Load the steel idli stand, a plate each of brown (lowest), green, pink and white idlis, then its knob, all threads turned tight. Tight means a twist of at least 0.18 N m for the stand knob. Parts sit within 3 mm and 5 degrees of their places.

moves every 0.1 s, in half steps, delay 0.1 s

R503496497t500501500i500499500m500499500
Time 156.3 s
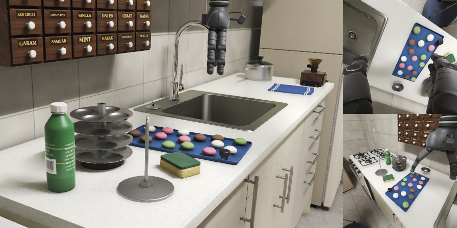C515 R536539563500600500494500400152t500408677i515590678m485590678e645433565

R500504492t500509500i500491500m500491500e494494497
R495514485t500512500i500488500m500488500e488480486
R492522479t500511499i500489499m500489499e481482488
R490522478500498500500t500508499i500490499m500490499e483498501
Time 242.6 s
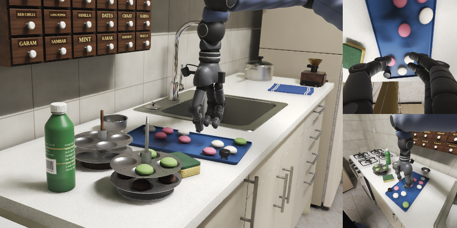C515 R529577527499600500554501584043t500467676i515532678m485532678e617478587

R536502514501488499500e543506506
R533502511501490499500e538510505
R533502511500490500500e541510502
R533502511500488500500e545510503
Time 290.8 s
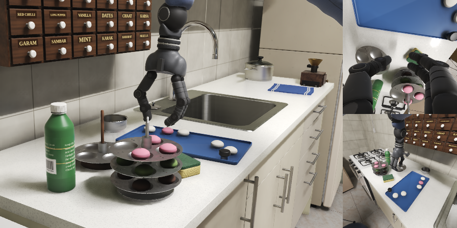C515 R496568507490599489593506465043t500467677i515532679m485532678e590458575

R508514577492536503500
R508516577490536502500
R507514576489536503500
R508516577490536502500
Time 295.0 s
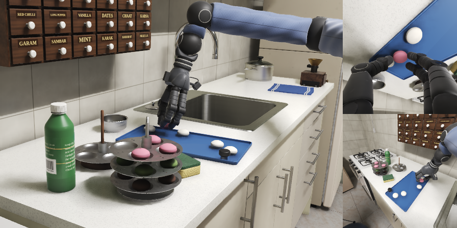C515 R498584558473594479539491408033t500471676i515528678m485527678e627511592

R467462400500506500500e448418488
R467464400500508500500t500503499i500496499m500499499e448416486
R467464400499508501500t500504499i500495499m500498499e442420480
R468466398499506501500e438428476
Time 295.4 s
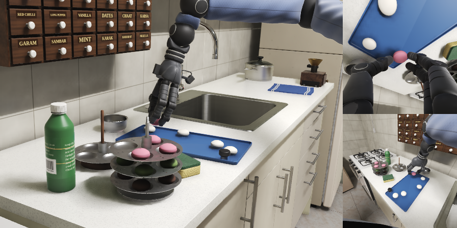C515 R490576538472594481535491407033t500472676i515528678m485526678e616491590

R468468398499506501500t500505499i500494499
R468466398499506501500m500499500
R468466398497506500500
R469466397497506500500t500505499m500498500
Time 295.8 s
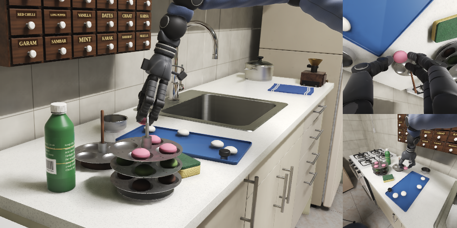C515 R483570518471594482530492405031t500473676i515528678m485525677e602474584

R471466395499508501500i500493499e431444459
R476466395499508501500e431450457
R482468395499506501500e434452454
R489468393499506501500t500505499i500492498m500499500e440450451
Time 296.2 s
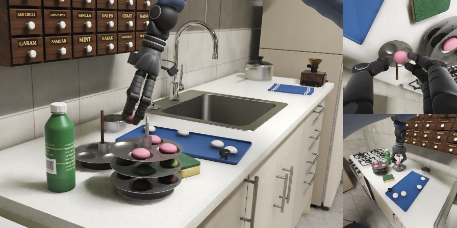C515 R476564496471594484525491404030t500473676i515528679m485523677e586459574

R495466393499506501500t500504499e442454450
R507470393497506500500t500505499e449458452
R518476397497506500500e455464454
R522496407499506501500e456476460
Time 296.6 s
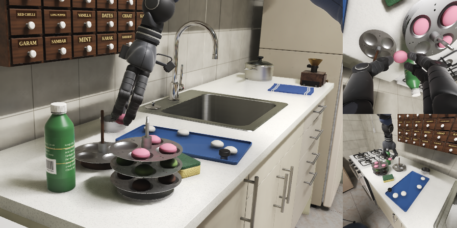C515 R475558474470594485520491403030t500473676i515528679m485522677e573447563

R520516424m500501500e454490467
R515534454t500504499i500493498e465506482
R506536481t500503499e477520498
R504532498499500499500i500494498m500501500
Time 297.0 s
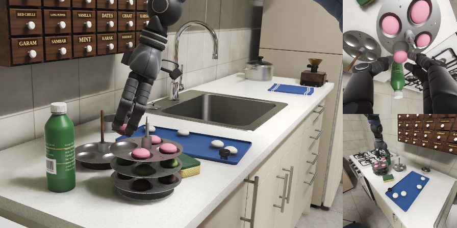C515 R478561459469594486518491402030t500473677i515528679m485523677e564443554

R503522500t500503499m500502500
R504512498i500495499
hold
hold
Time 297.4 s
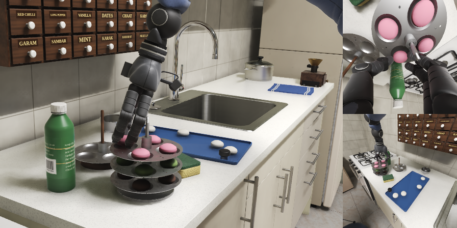C515 R478567459469594485517490402031t500472677i515527678m485525677e561445554

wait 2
Rt500502499i500496499
Rt500501500i500499500
Rt500499500i500501500m500501500
Rt500498500i500502500m500502500
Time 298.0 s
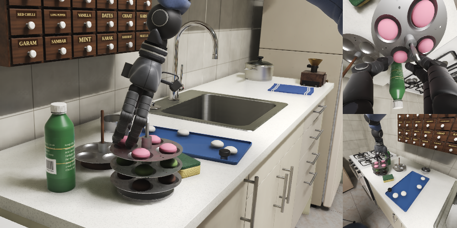C515 R478567459469594485518490402032t500472677i515528679m485525677e561445555

Rt500496500i500503500m500504500
Rt500496500i500504500m500504500
hold
Rt500498500
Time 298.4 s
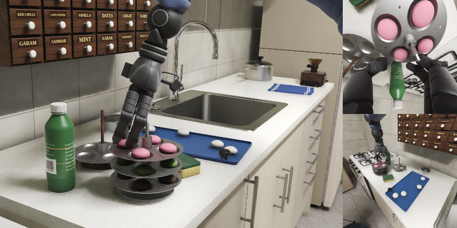C515 R478567459469594485518490402039t500469677i515531679m485528677e561445555

R500494497t500498500
R500478497
R499462501
R488452525501502496500i500499499m500501500
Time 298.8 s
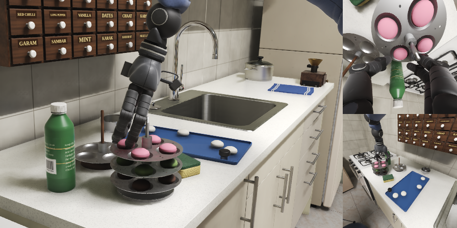C515 R478565459469594485518490402043t500466677i515533679m485530677e562445554

R473454554504502490500t500501500m500502501
R458462573508506483500e504492496
R453472582512508475500e483486480
R450476582513508471500
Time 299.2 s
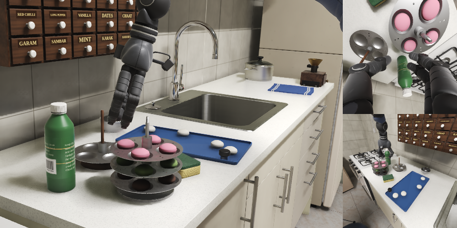C515 R473557469475596488515491402043t500467677i515532678m485531678e566442555

R453478582513508471500
R456482581513508477500
R460488577512508481500
R469500561509504487500
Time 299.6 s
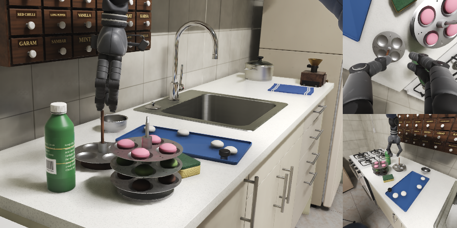C515 R464553487494600495509496400043t500467677i515532678m485532678e559437547

R479510541
R491510519
hold
R503496497
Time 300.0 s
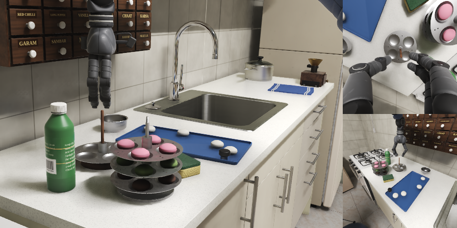C515 R459555497501600499507499400043t500467677i515532678m485532678e555436543

hold
hold
R501498499
hold
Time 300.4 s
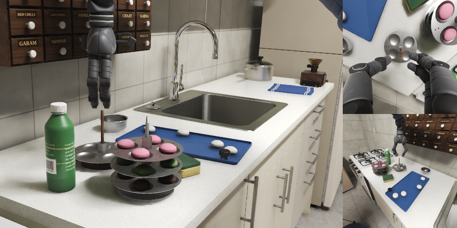C515 R459554496500600499507499400043t500467677i515532678m485532678e555436542

R501498499
R503498497
hold
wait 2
R501516499t500505500i500495500m500495500
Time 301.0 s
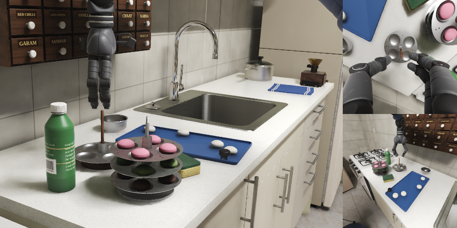C515 R459555497500600499507499400043t500467677i515532678m485532678e555436542

R503540497e482532511
R503568497t500505500i500495500m500495500
R501584499t500504500i500495500m500495500
R501586499i500498500m500498500
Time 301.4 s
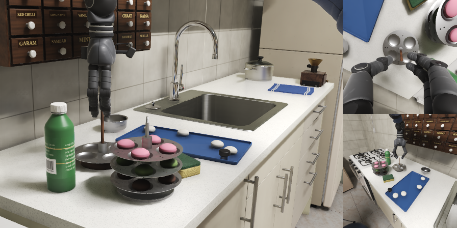C515 R459563497500600499507499400033t500472677i515527678m485527678e552440544

R503580497t500505498i500496499m500496499
R503560497t500501500i500499500m500499500
R504544498t500503499i500497499m500497499
R503528497t500500501i500500501m500499500
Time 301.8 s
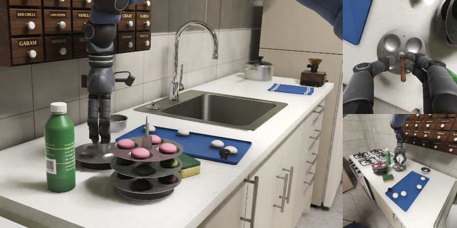C515 R459580497501600499507499400025t500476676i515524678m485523678e547448545

R503518497t500499501m500500501
R501506499m500501501
R501500499m500501500
Re496512507
